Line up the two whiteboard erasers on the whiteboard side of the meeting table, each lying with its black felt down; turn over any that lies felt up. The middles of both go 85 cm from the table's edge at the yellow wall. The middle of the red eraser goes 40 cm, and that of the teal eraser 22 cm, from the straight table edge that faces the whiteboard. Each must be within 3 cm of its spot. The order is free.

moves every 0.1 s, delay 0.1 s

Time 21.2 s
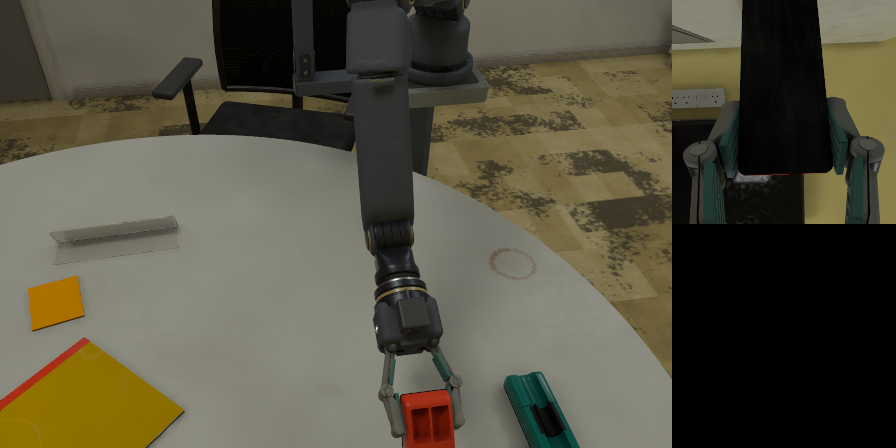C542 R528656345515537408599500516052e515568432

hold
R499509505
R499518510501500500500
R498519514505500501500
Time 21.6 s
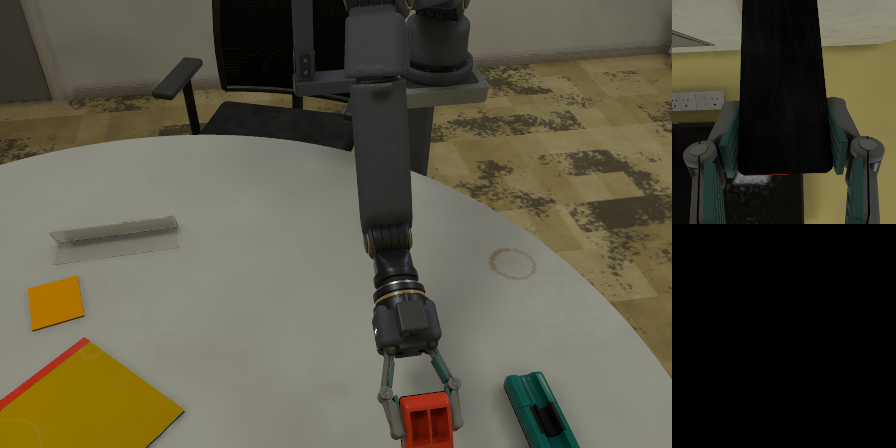C542 R527659346515538409599500516052e515570431

R497515517511500502500
R497517520518500503500
R496526525525500504500
R497530522527500504500
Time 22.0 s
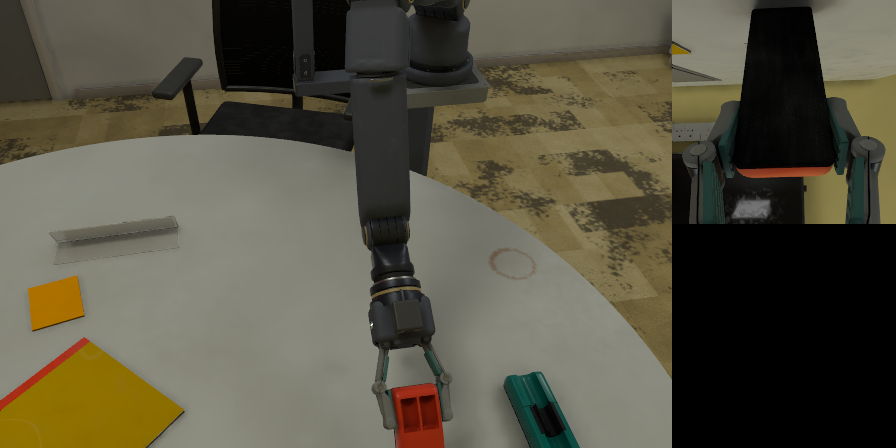C542 R526667355513558420599500516053e516566432

R498532519527500504500
R498532515526500504500
R499529510522500504500
R500523506518500503500
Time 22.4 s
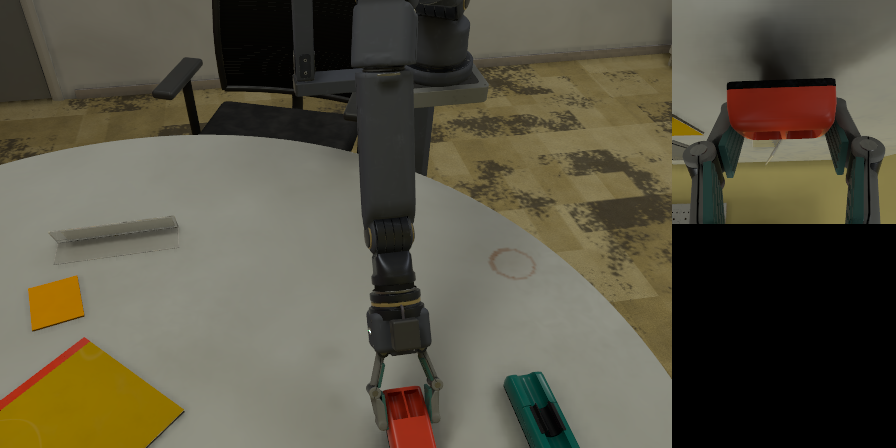C542 R525679361509582444599500516053e517568431

R500517503513500502500
R500510501
R500504501503500500500
hold
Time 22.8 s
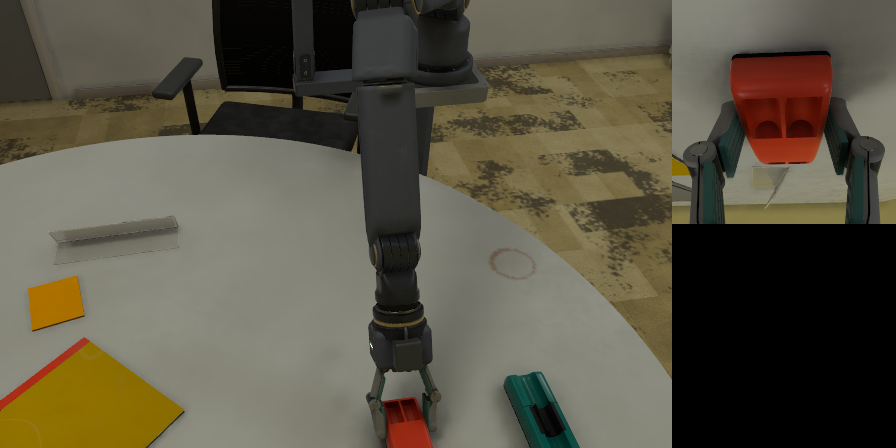C542 R525683362508588452599500517052e517571430

hold
R500504501502500500519
hold
hold
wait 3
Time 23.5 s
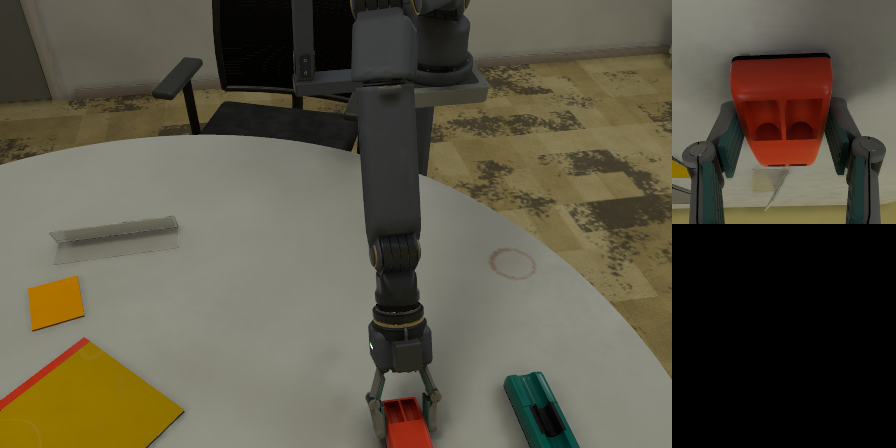C542 R525684362508588454599500517058e517572430

hold
hold
R500497500500500500525
R500483502
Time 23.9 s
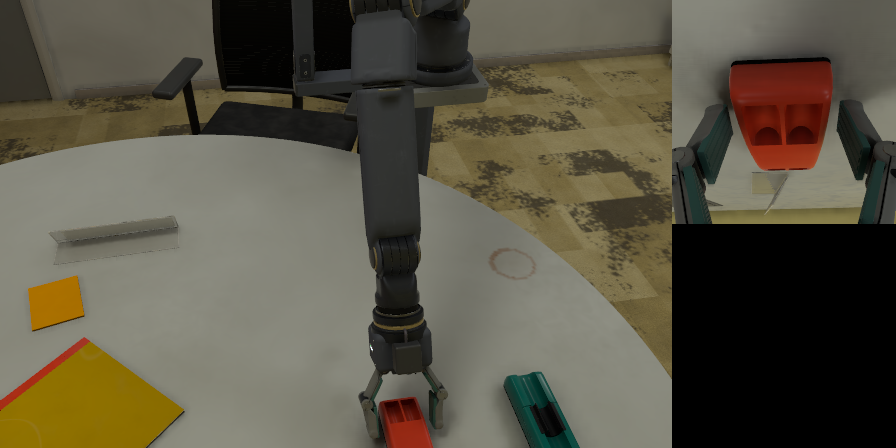C542 R525684362508588454599500517072e517572430

R500467504
R498454511
R497447518
R497453523
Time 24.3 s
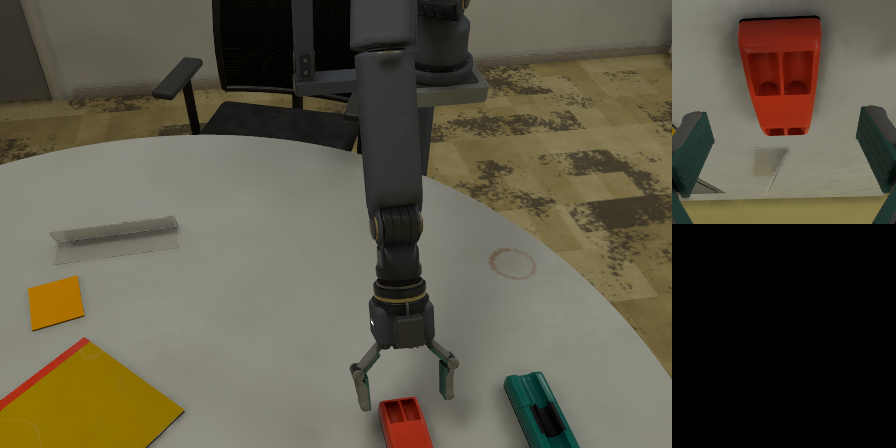C542 R524668366508588454599500516096e515555438

R497466523
R498483514
R499495504
hold
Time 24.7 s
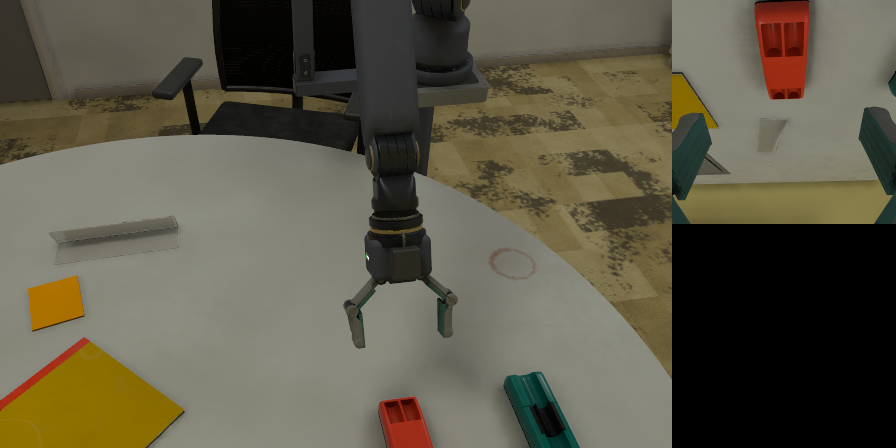C542 R523655373508588454599500516096e514546445

hold
hold
hold
hold
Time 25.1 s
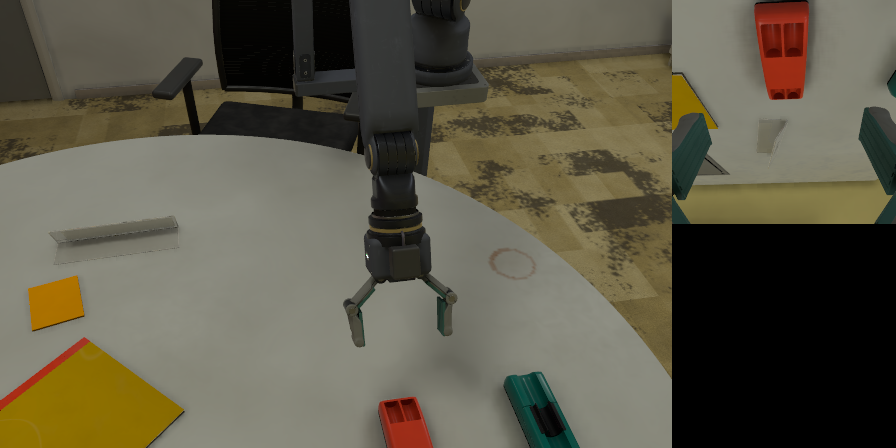C542 R523655373508588454599500517096e514546445

hold
hold
hold
hold
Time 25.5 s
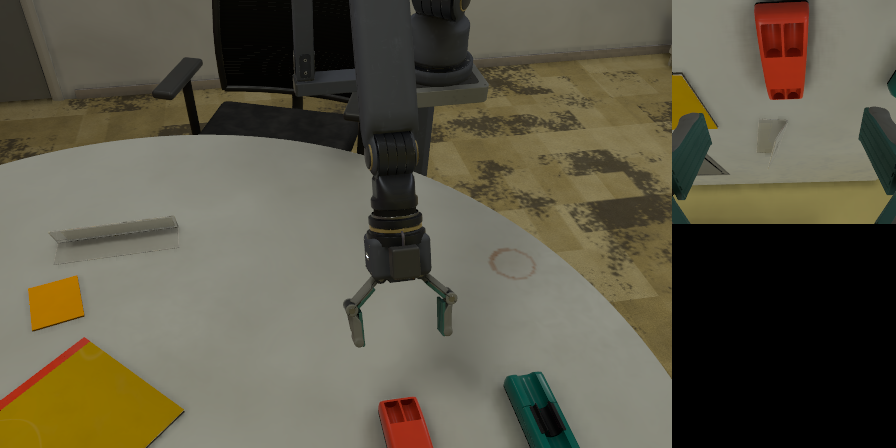C542 R523655373508588454599500517096e514546445

done
